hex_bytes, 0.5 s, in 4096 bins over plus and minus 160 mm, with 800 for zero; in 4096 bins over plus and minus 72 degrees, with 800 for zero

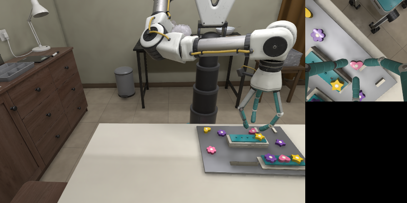R 325 420 511, 0 100 -1, 99 1 17, 38, tips 0 -25 199, 22 13 199, -22 12 200. Camera 467, -3 52 86, 100 6 0

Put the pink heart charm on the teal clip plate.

8028088118067FA804C8D800800800800800800800800800
